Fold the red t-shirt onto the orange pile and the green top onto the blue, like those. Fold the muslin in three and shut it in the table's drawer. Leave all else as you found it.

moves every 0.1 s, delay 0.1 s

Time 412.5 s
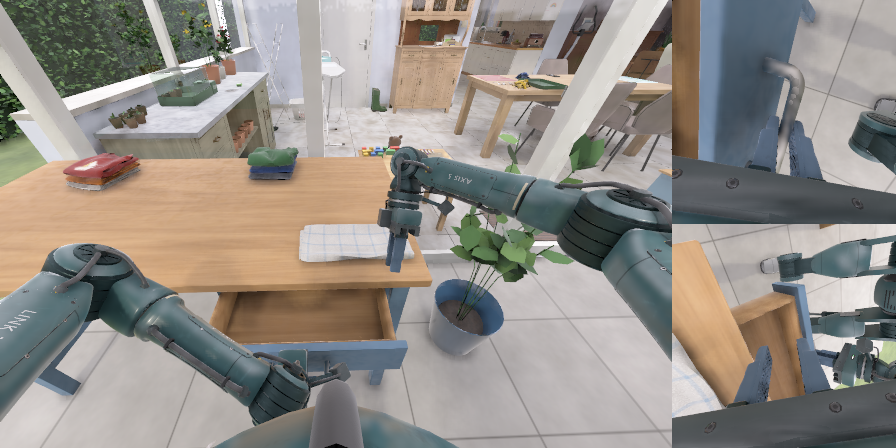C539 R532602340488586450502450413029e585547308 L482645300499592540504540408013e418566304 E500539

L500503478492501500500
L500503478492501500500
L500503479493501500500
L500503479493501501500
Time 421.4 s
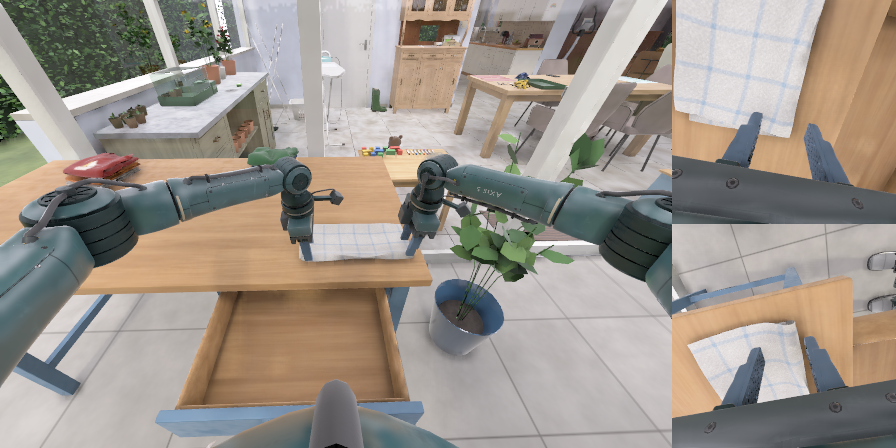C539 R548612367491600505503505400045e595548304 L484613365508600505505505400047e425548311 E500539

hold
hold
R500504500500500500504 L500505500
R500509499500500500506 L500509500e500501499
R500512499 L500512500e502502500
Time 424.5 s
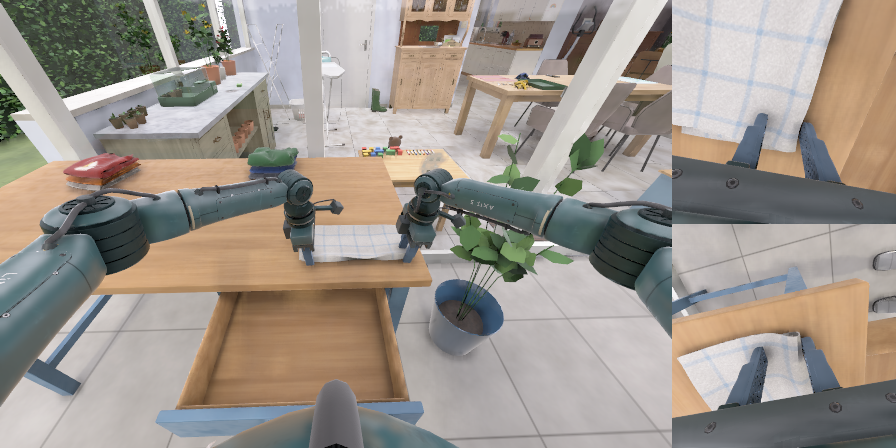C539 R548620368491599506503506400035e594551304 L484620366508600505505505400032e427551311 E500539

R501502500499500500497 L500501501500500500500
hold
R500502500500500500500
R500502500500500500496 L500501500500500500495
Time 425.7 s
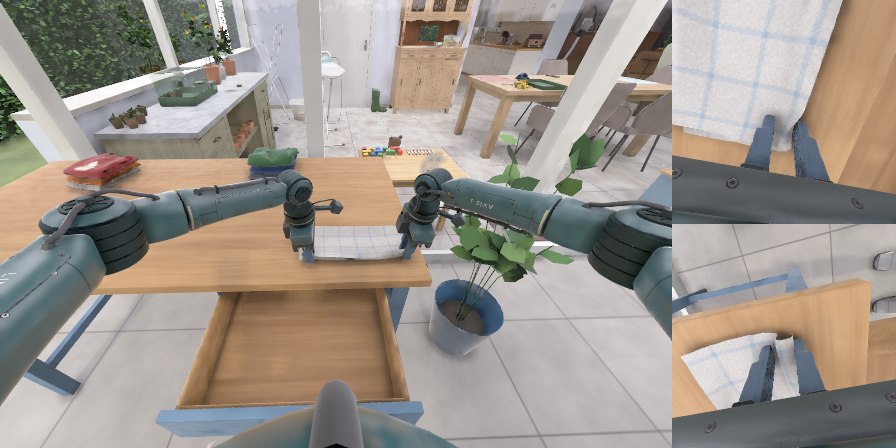C539 R548620368491599506504506400022e594551304 L484620366509599506505506400021e427551311 E500539

hold
R501502500499501500495 L500501500500500500495
hold
R500502501499500500497
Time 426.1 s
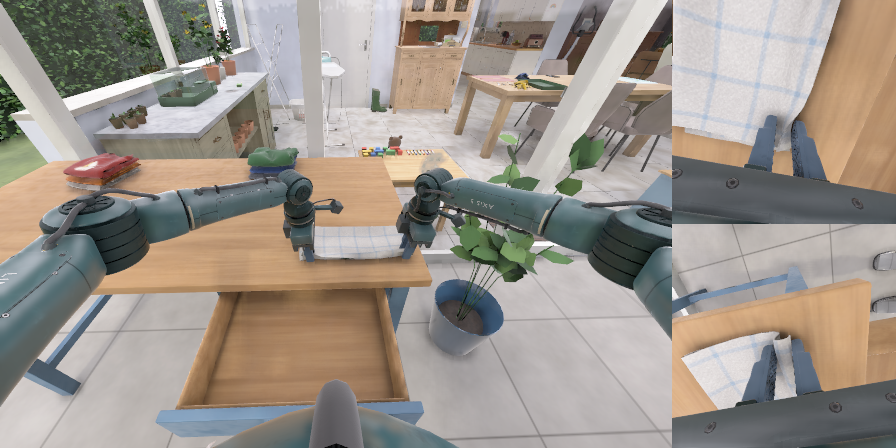C539 R548620368491599505503506400017e594551304 L484620366509599506505506400017e427551311 E500539

hold
R500502500500500500500
hold
R500502500500500500497 L500501501499500500494
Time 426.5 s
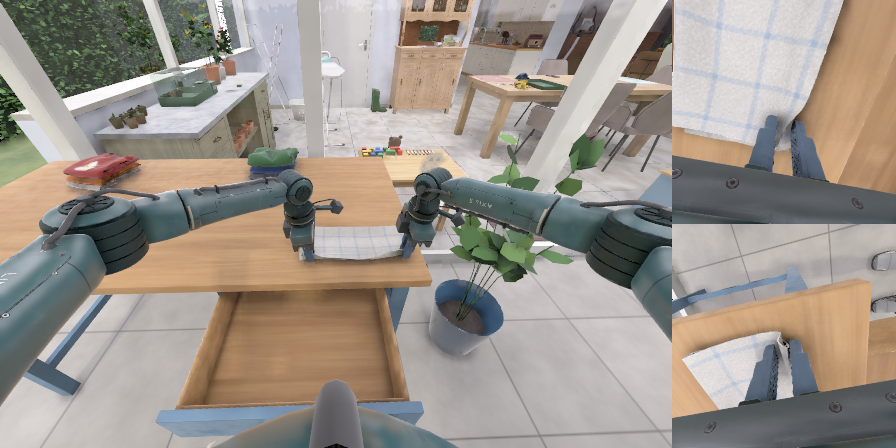C539 R548619368491599505504506400015e594551304 L484620366509599506505506400016e427551311 E500539

R500502501
R500502501499500500497 L500502501
hold
hold
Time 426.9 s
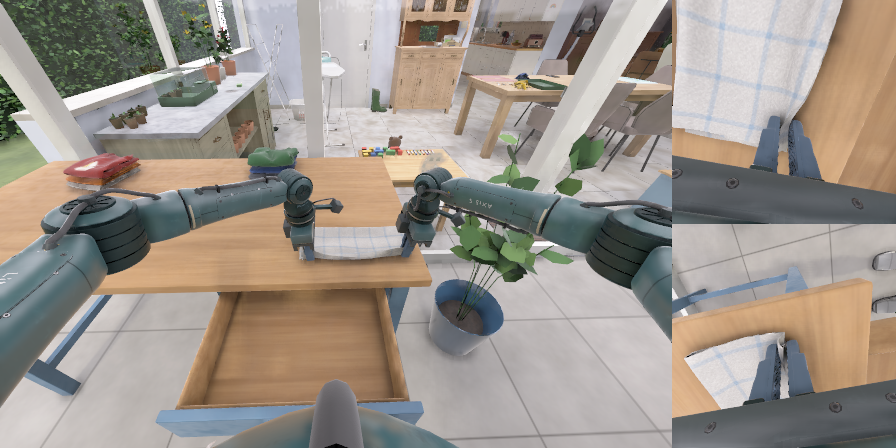C539 R548619369491599505504505400009e593551305 L484620366509599505505505400011e428551311 E500539

hold
R500502500500500500497 L499502501500500500496
L499501501
R501501501
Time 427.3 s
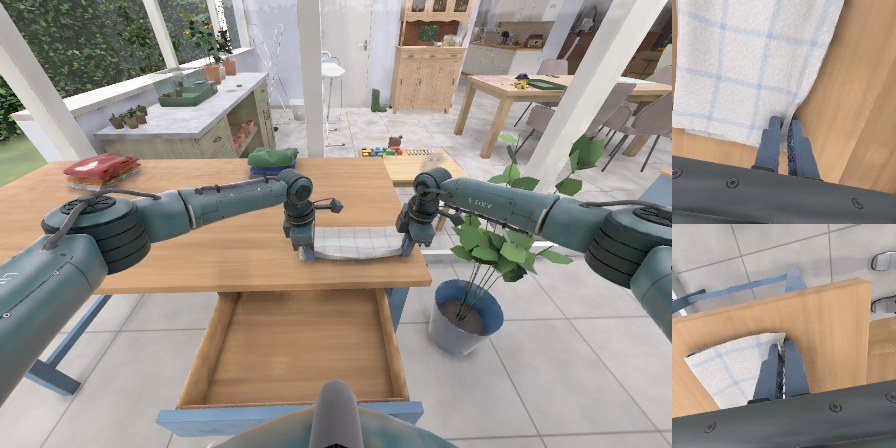C539 R548619368491599505504505400004e593551305 L484619366509599506505505400007e427551311 E500539

hold
L500502501
hold
R500501501
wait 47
L500501501
hold
hold
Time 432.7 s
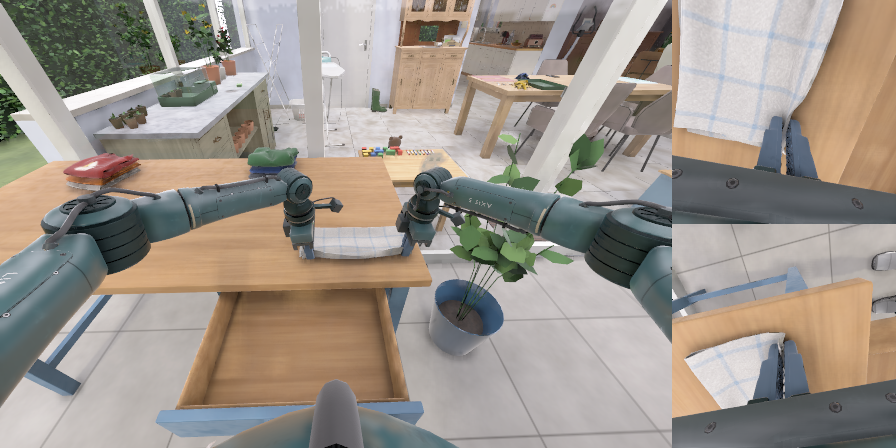C539 R548619369491599505504505400004e593551305 L484619367509599505505505400007e428551311 E500539

hold
R501496501 L500497501
R501491501 L500492501
R500488502 L499489502500501500500
R500488501 L499488502500501500495
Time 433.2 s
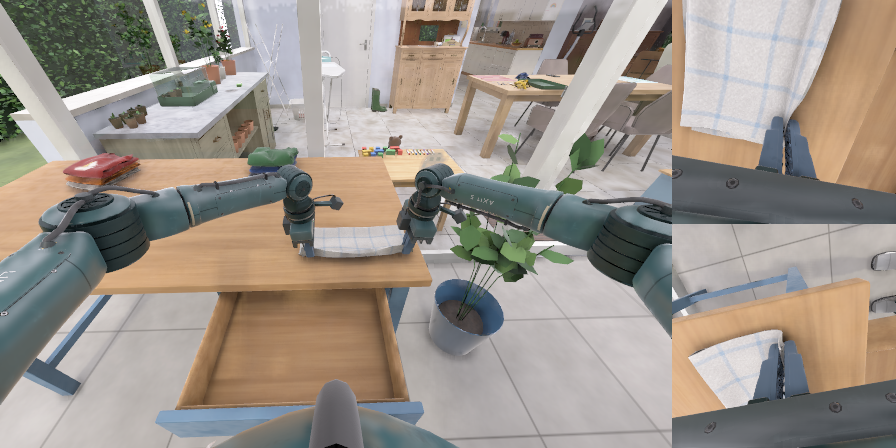C539 R548616369491599505504505400004e594550304 L484617367509599505504505400005e427550311 E500539

R500486501 L499486502
R500484501 L500484501
R500483501 L500483500
R501484501 L500483501
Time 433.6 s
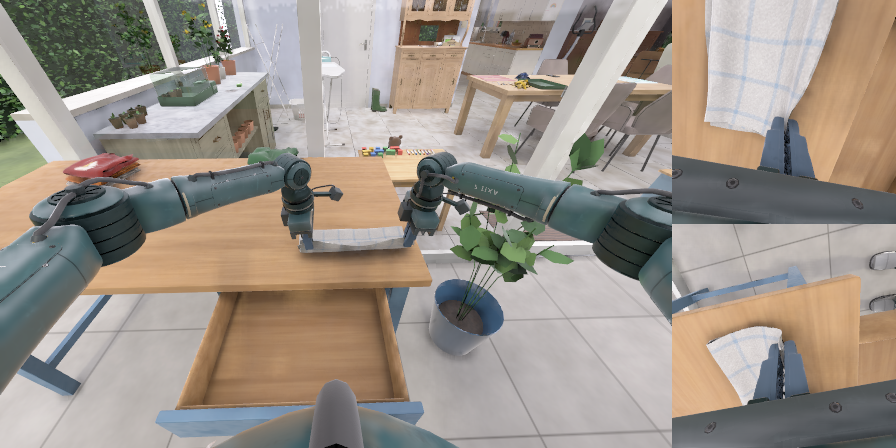C539 R548610369491599505504505400004e594547305 L484610367509599505504505400003e427547311 E500539

R500484501 L500483501
R500483501 L500484501
R500483501 L499484501e500488501
R500483500 L499483500
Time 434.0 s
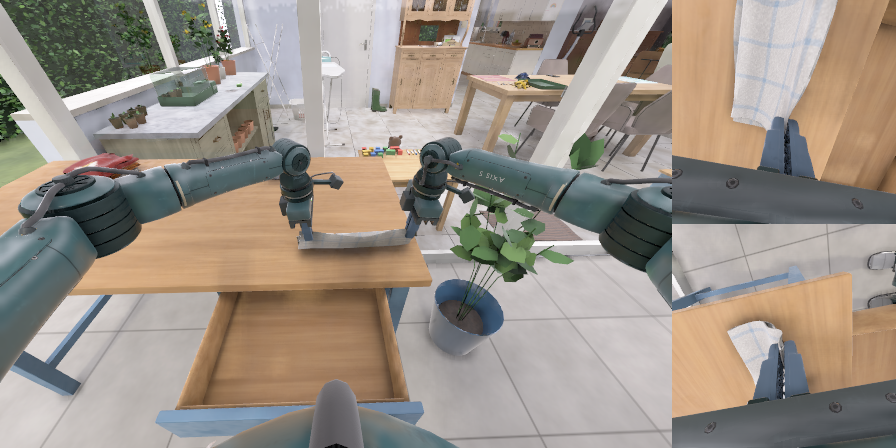C539 R548602370491599505504505400004e594543305 L484603368509599505504505400003e427543311 E500539

R499484498 L498483498
R498483497 L497483497
R498483495 L497483496
R498483495 L497483495500501501500
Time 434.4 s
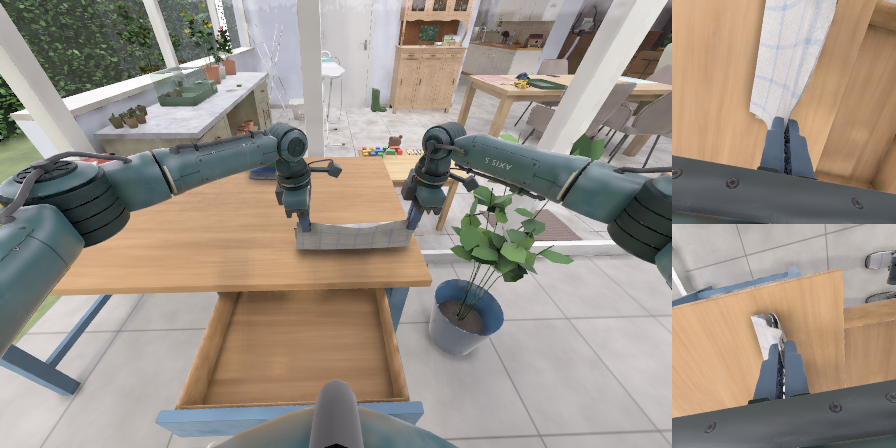C539 R547595368491599505504505400004e595540304 L483595367509599505504505400003e425539311 E500539

R498483495 L497483495
R496484495 L496484495500500500500
R492488492 L492489492
R487493488 L487494488
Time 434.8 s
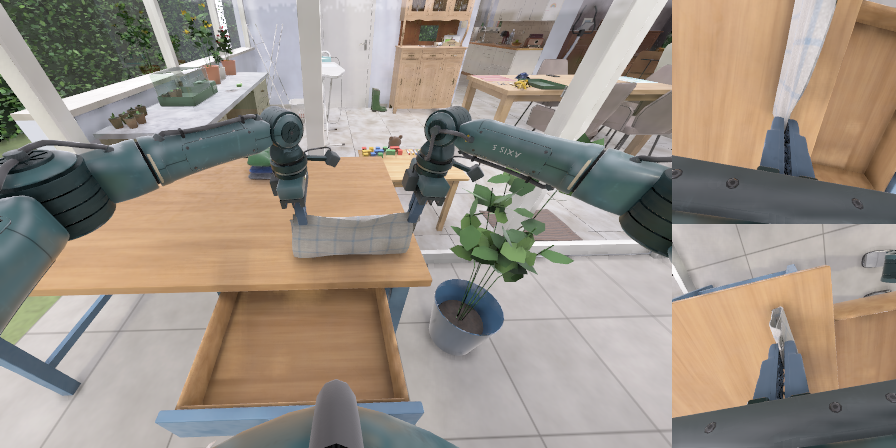C539 R545588366491599505504505400004e596537304 L481589364509599505503505400003e421536310 E500539

R485496486501500500500 L484496486501500500500
R485497486e502495499 L484496486
R486497487e502494498 L485496487
R486497486 L485497487
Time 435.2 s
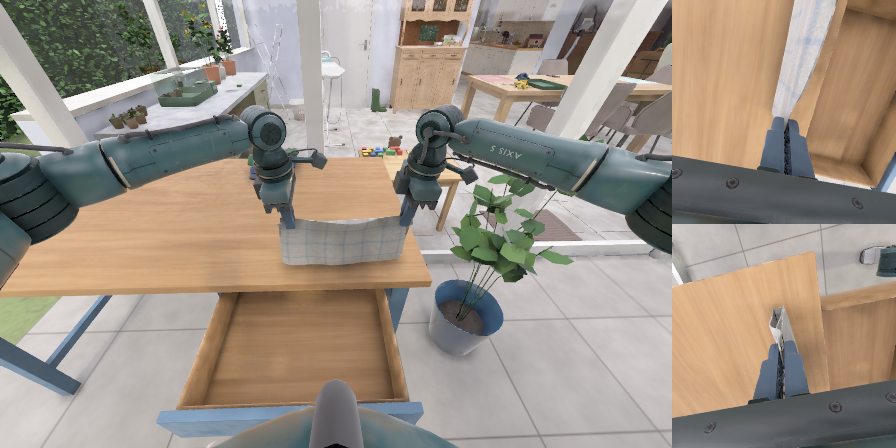C539 R539588360491599506504507400004e596536304 L474588358509599507503506400003e412536306 E500539

R485497486500500500500 L485497486500500501500
R484496486 L484496486501500501500
R484498485501500500500 L484499485501500500500
R484500484 L483501484e478498486
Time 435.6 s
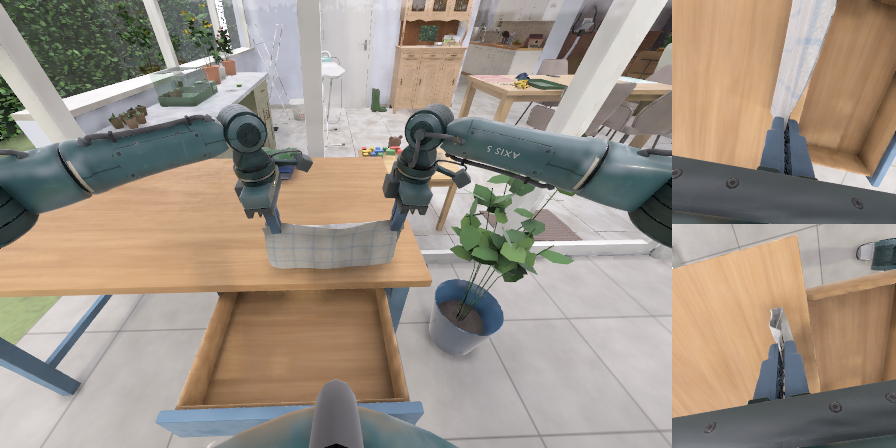C539 R532586354491599507504507400004e596535304 L467586352508599508504507400003e404535302 E500539

R483502483 L483502483
R483502483 L482502483
R483502483 L482502483501500501500
R483502483501500500500 L482502483
